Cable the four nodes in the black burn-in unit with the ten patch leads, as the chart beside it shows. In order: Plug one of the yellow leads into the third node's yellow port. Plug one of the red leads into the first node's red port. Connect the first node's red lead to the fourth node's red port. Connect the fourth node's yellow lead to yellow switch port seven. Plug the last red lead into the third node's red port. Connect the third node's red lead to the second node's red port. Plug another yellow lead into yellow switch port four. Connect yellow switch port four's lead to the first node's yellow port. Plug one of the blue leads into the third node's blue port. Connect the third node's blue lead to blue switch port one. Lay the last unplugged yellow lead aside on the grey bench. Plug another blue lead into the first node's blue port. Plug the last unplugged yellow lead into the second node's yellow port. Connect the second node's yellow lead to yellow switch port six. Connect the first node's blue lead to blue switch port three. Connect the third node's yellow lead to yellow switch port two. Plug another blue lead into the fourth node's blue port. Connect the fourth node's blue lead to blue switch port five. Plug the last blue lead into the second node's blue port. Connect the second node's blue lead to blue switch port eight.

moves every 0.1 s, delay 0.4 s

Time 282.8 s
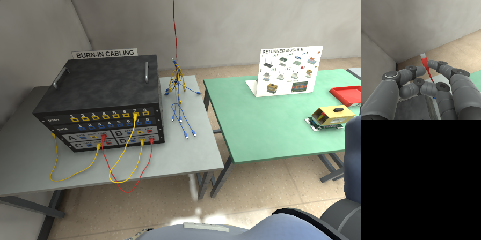C550 R486520462493554584592536485000t500500669i515525679m485476620e593487358 E493549

hold
R498498498
hold
hold
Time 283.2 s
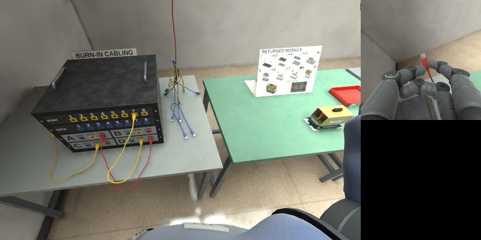C550 R485520462493554584592536485000t500500669i515525679m485476620e592487358 E493549

hold
hold
E501499
E506490
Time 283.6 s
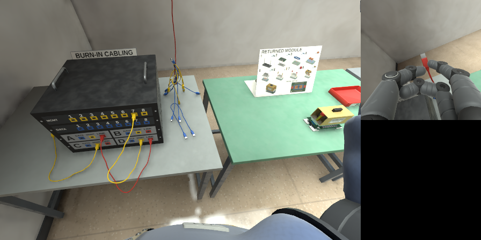C550 R485520462493554584592536485000t500500669i515525679m485476620e592487358 E493549

E513477
E517471
E513477
hold
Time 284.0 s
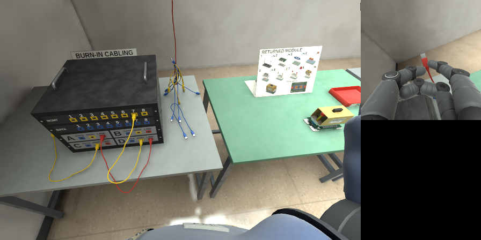C550 R485520462493554584592536485000t500500669i515525679m485476620e592487358 E493549

hold
hold
hold
hold
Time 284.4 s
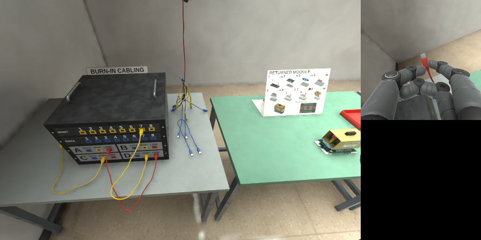C544 R499522462498554584591536479000t500500669i515525679m485476620e600489351 E496543

hold
R503506496e506499497
R508516493499500500500e512493491
R514524490498500500500e516490487
R517528488497499499500e518488485
R518532488497499499500e518492487
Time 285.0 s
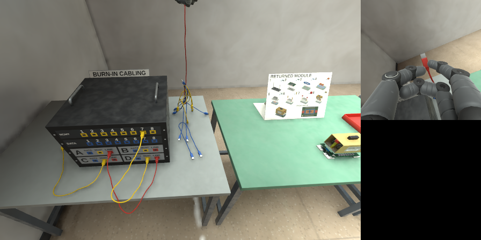C543 R501523461498554584591536479000t500500669i515525679m485476620e601489350 E497543

R518532488497500500500e520503493
R518532489497500500500e521514498
R518533489497499499500e522518500
R518533489497499499500e522519500
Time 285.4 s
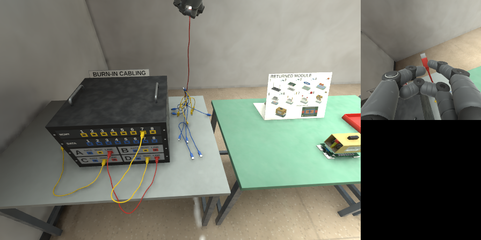C543 R507534458499556583591534478000t500500669i515525679m485476620e606484345 E497543

R517531488497500500500e521518499
R515527489497500500500e518516499
R511520492
R505510495498500500500
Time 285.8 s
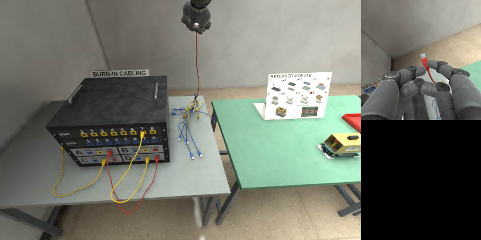C543 R516549454499559581592533478000t500500669i515525679m485476620e614487343 E497543

hold
hold
R499498499
hold
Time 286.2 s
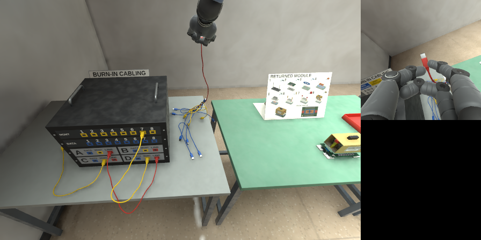C543 R521559450498561579592533477000t500500669i515525679m485476620e621492342 E497543

R500499499
R501499499
R501499499
hold
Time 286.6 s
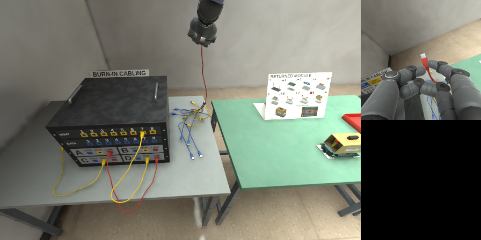C543 R522560450498562578592532476000t500500669i515525679m485476620e622493342 E497543

hold
hold
B498500500
B491501500
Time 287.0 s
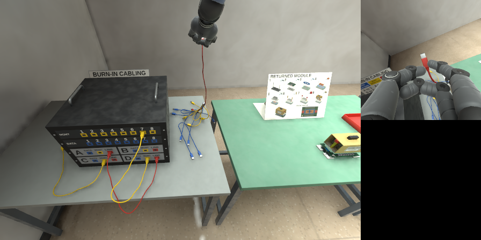C543 R522561450498562578592532476000t500500669i515525679m485476620e622493342 E497543

B482502500
B472503501
B463504501
B455506501
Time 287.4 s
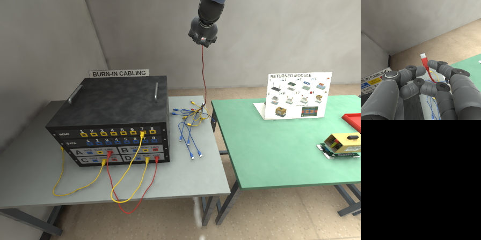C543 R522561450498562578592532476000t500500669i515525679m485476620e623493341 E497543

B447507501
B442507501
R499499499 B437507501
B433507501
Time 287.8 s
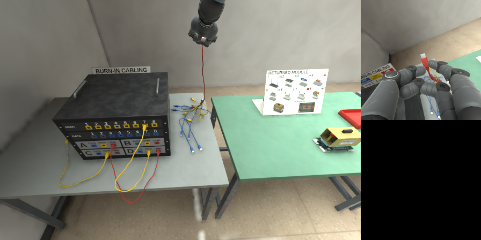C543 R522560449498562578592532476000t500500669i515525679m485476620e623493343 E497543

B430508501
B429509501
B431508500
B433508501
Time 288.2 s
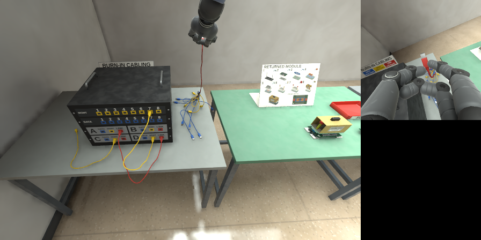C543 R523561450498562578592532476000t500500669i515525679m485476620e623493345 E497543

B438507501
B442507501
B450506501
B457505500
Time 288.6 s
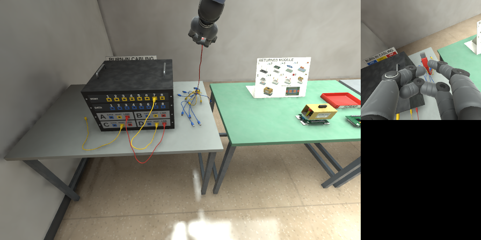C543 R523560450498562578592532476000t500500669i515525679m485476620e623493346 E497543

B465504500
B474503500
B484502500
hold
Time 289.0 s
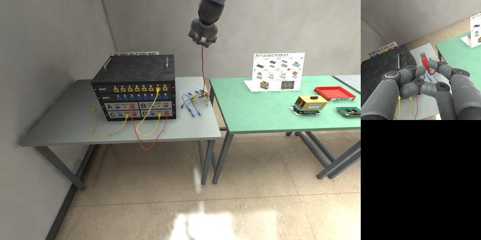C543 R523560451498562578592532476000t500500669i515525679m485476620e623494345 E497543

hold
hold
hold
hold
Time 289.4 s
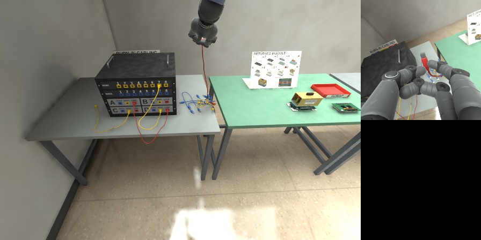C543 R523561451498562578592532476000t500500669i515525679m485476620e623494343 E497543

hold
hold
hold
hold
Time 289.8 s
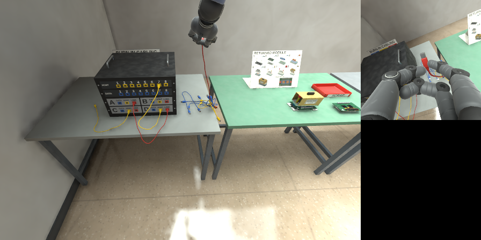C543 R523561450498562578592532476000t500500669i515525679m485476620e623493341 E497543

hold
hold
hold
hold
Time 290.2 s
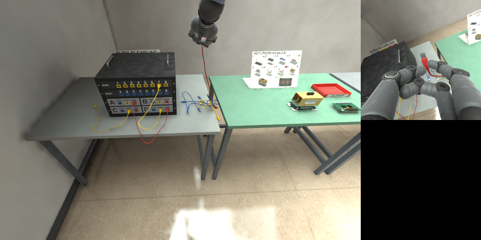C543 R523561450498562578592532476000t500500669i515525679m485476620e623493342 E497543

hold
hold
hold
hold
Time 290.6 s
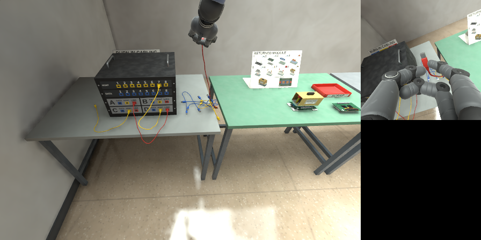C543 R523561450498562578592532476000t500500669i515525679m485476620e623493342 E497543

hold
hold
hold
hold
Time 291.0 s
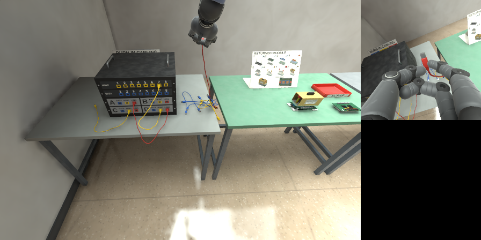C543 R523561450498562578592532476000t500500669i515525679m485476620e623493342 E497543

hold
hold
hold
hold
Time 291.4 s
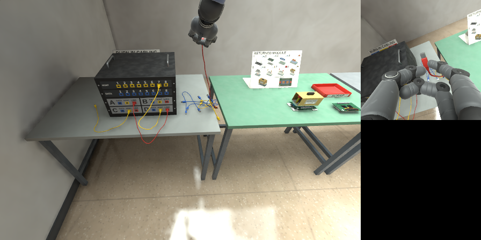C543 R523561450498562578592532476000t500500669i515525679m485476620e623493342 E497543

hold
hold
hold
hold
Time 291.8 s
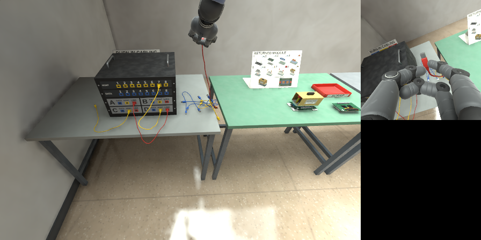C543 R523561450498562578592532476000t500500669i515525679m485476620e623493342 E497543

hold
hold
hold
hold
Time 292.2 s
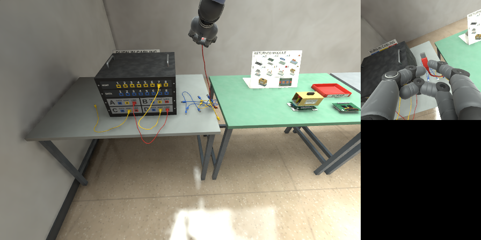C543 R523561450498562578592532476000t500500669i515525679m485476620e623493342 E497543

hold
hold
hold
hold
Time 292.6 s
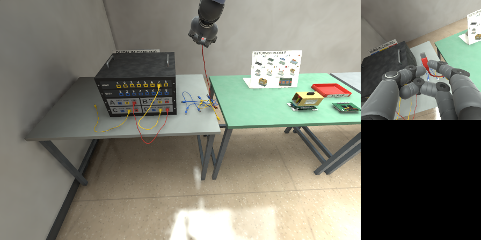C543 R523561450498562578592532476000t500500669i515525679m485476620e623493342 E497543

hold
hold
hold
hold
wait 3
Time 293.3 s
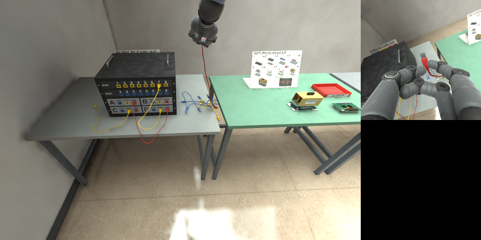C543 R523561450498562578592532476000t500500669i515525679m485476620e623493342 E497543

hold
hold
hold
hold
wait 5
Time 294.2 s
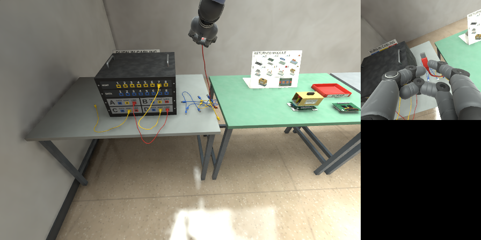C543 R523561450498562578592532476000t500500669i515525679m485476620e623493342 E497543

hold
hold
hold
hold
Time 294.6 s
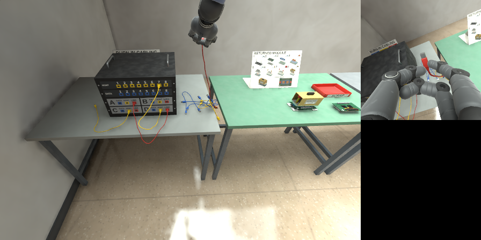C543 R523561450498562578592532476000t500500669i515525679m485476620e623493342 E497543

hold
hold
hold
hold
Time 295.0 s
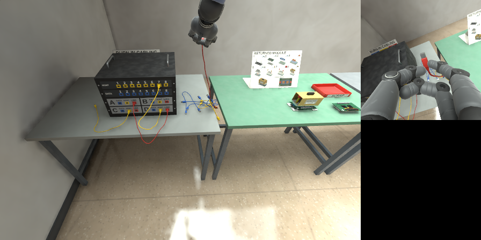C543 R523561450498562578592532476000t500500669i515525679m485476620e623493342 E497543

hold
hold
hold
hold
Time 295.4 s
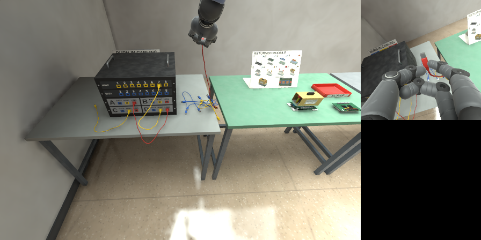C543 R523561450498562578592532476000t500500669i515525679m485476620e623493342 E497543

R498493500502500500500
R498488501503501500500
R498484502503501500500
R497483503
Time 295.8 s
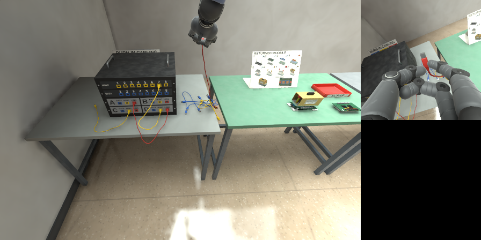C543 R523561450498562578592532476000t500500669i515525679m485476620e623493342 E497543

R497481503
R497480503
R497478504503500500500
R497476504505500501500
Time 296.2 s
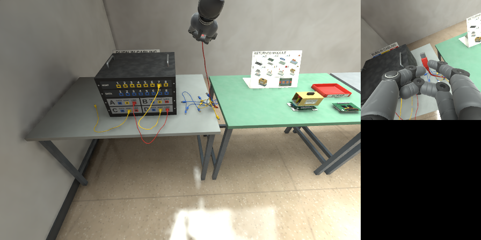C543 R522556452499559580591533477000t500500669i515525679m485476620e622492341 E497543

R497473504506501501500e501495496
R497469506507501501500e499493496
R496466506507501500500
R497464507507501500500
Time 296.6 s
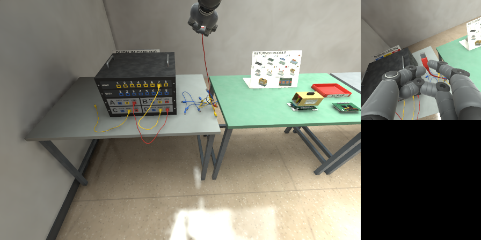C543 R522548454499557582591534478000t500500669i515525679m485476620e621490341 E497543

R497464506506501501500
R498464506506501501500
R498463506506501500500
R498463505506500500500e498492495
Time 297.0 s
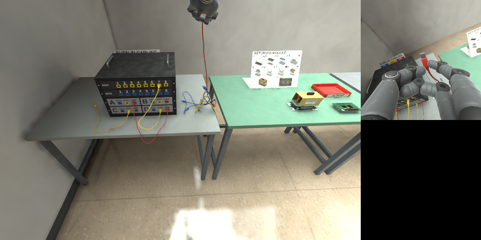C543 R521535457499550587591537480000t500500669i515525679m485476620e620486339 E497543

R497464504505500501500e499492495
R498463503505501501500e499493496
R498463503505501500500e498493496
R499464503505500500500e499494496
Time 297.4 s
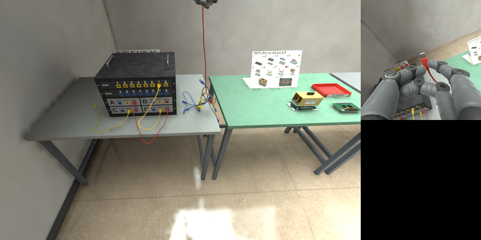C543 R520520461500543591590539482000t500500669i515525679m485476620e619482337 E497543

R499464503505500500500e499495496
R499462503505500501500e498494496
R499463502504500501500
R499464502504501500500
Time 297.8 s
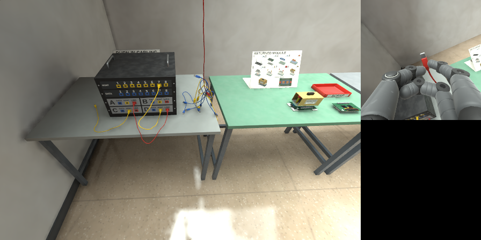C543 R520505464500536593590541484000t500500669i515525679m485476620e617478335 E497543

R500463502504501500500
R499463502504500500500
R500462501504500500500
R500464501504500501500
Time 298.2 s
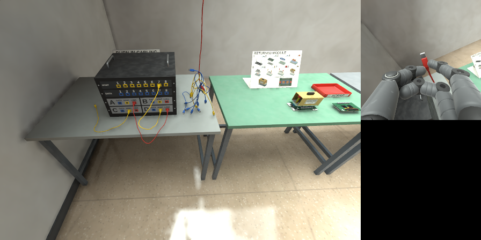C543 R521490466500531595589543486000t500500669i515525679m485476620e616474332 E497543

R499465501504500501500e497493496
R499468501505501500500
R499473500505501500500
R499479500504500500500
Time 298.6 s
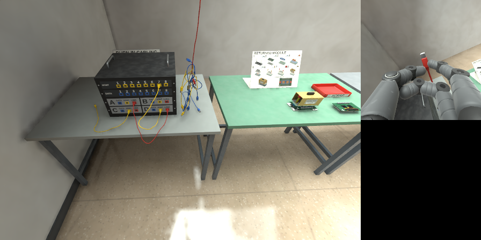C543 R521475467500526597589544488000t500500669i515525679m485476620e614470330 E497543

R499481500504500500500
R500482500
R499482500502500500500
R498482499
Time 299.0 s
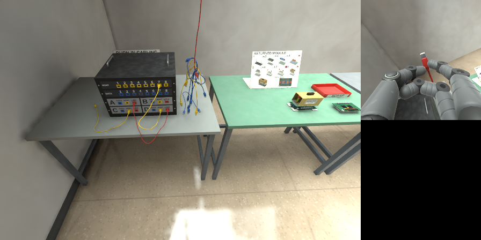C543 R522463469501521598588546490000t500500669i515525679m485476620e612467329 E497543

R498486498
R498490498
R498494499
hold
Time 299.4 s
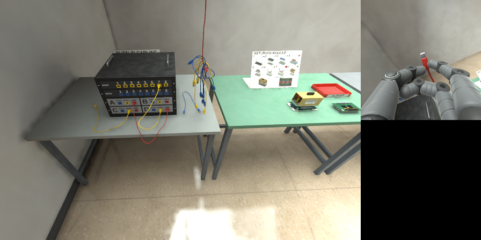C543 R522456470501518598588546491000t500500669i515525679m485476620e611465328 E497543

hold
hold
hold
hold
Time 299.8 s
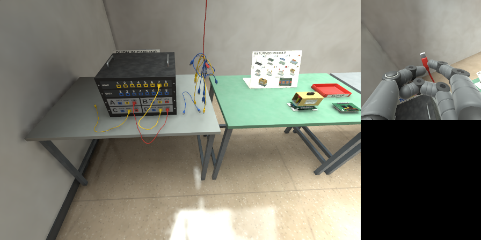C543 R522453470501517598588546491000t500500669i515525679m485476620e610464327 E497543

R498498497
R497498496
R497498496
hold
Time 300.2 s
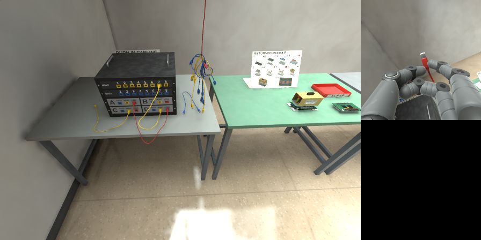C543 R522453470501517599588546491000t500500669i515525679m485476620e610464327 E497543

hold
hold
hold
hold
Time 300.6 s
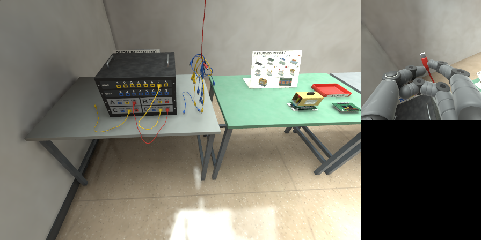C543 R521453469501517599588546491000t500500669i515525679m485476620e610464327 E497543

hold
hold
hold
hold
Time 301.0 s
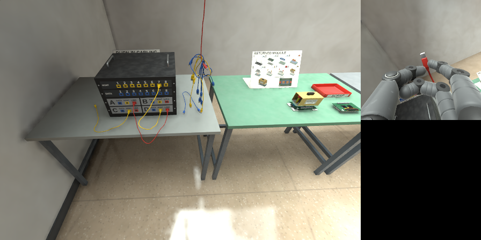C543 R521453469501517599588546491000t500500669i515525679m485476620e610464327 E497543

hold
hold
hold
hold
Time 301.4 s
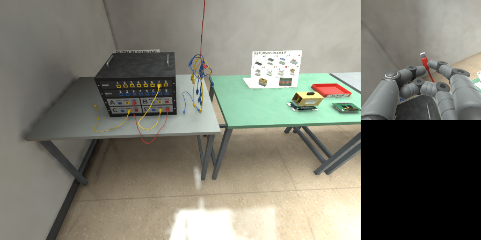C543 R521453469501517599588546491000t500500669i515525679m485476620e610464327 E497543

hold
hold
hold
hold
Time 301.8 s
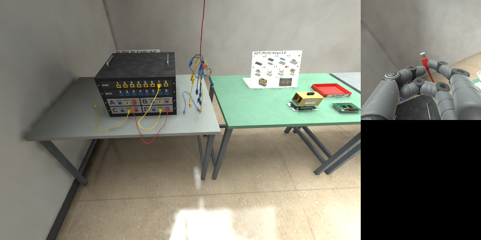C543 R521453469501517599588546491000t500500669i515525679m485476620e610464327 E497543

hold
hold
hold
hold
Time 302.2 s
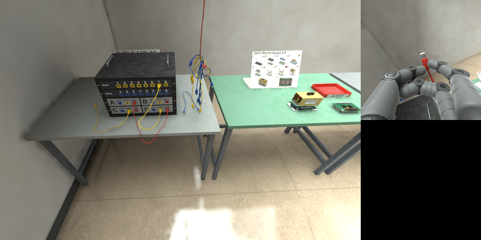C543 R521453469501517599588546491000t500500669i515525679m485476620e610464327 E497543

hold
hold
hold
hold
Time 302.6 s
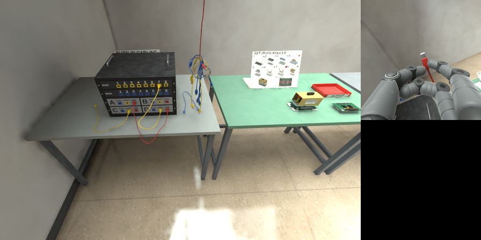C543 R521453469501517599588546491000t500500669i515525679m485476620e610464327 E497543

hold
hold
hold
hold
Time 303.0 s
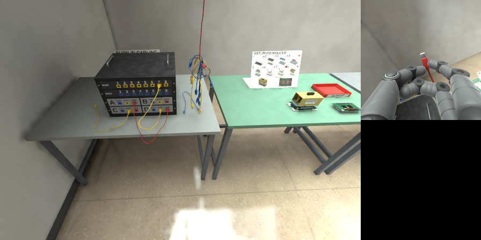C543 R521453469501517599588546491000t500500669i515525679m485476620e610464327 E497543

hold
hold
hold
hold
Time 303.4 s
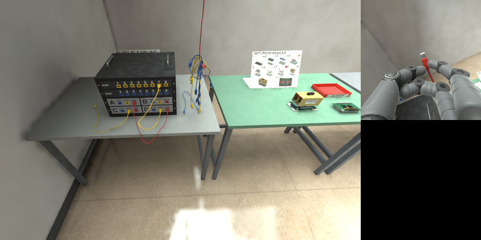C543 R521453469501517599588546491000t500500669i515525679m485476620e610464327 E497543

hold
hold
hold
hold
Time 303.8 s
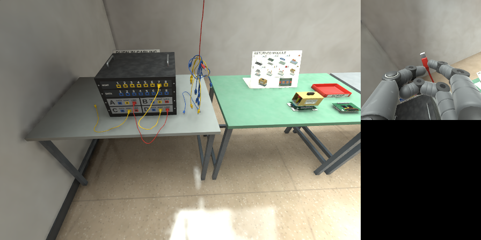C543 R521453469501517599588546491000t500500669i515525679m485476620e610464327 E497543

hold
hold
hold
hold
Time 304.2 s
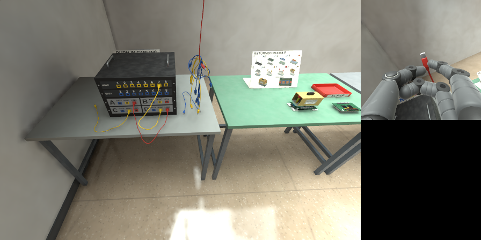C543 R521453469501517599588546491000t500500669i515525679m485476620e610464327 E497543

R498497498
R498492498e500495501
R498486498e500489501
R498480497e501484502
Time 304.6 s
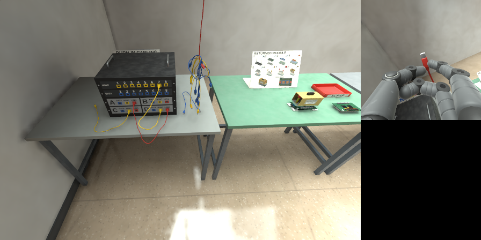C543 R521453469501517599588546491000t500500669i515525679m485476620e610464327 E497543

R498477497e501482503
R499471498e500479502
R499472498e499480502
R498475498e500482502
